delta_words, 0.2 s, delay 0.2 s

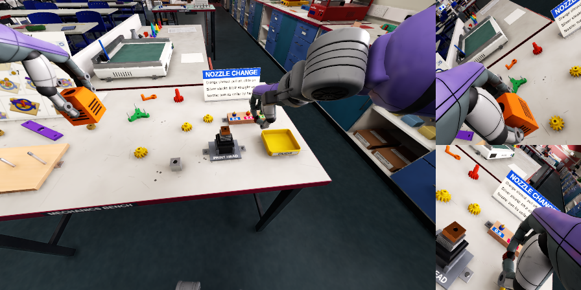R 109 269 325, -3 100 9, -25 -9 96, 3, tips 17 33 106, 19 59 108, 7 44 63, -10 43 56. L -281 171 266, 0 100 0, 12 0 -99, 45, tips 16 -18 125, 24 -78 126, 6 -78 125, -10 -44 55. Camera 378, 0 75 66, 100 0 0

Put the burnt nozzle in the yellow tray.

R right 53 down 16 away 7 cw 17 close 3t501509496i501491496m500500500r500500500 L right 0 close 15t501481497i499509499m500509498r500500500
